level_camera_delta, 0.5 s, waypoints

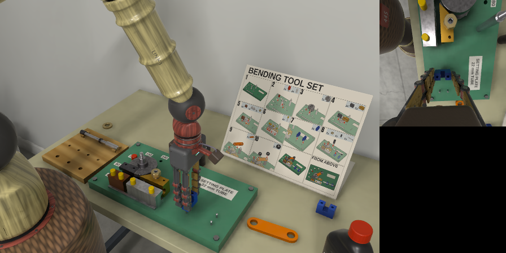R -19 670 682, -1 100 0, 54 0 84, 45. Base. Camera 754, -2 55 83, 100 3 0

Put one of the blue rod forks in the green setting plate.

R498502502499500499491 B500500500
